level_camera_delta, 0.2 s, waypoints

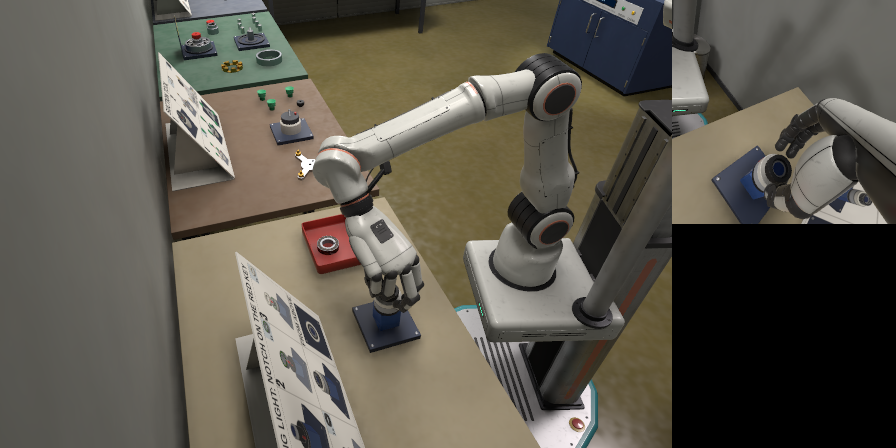R 100 777 654, 0 100 0, 64 0 -77, 54, tips 21 29 176, 34 104 177, 9 104 177, -14 57 94, -31 55 85. Base. Camera 904, -1 67 74, 100 2 0

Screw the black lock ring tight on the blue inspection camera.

R500500500500501500492t500507500i500494500m500494500r500500500l500500500 B500500500
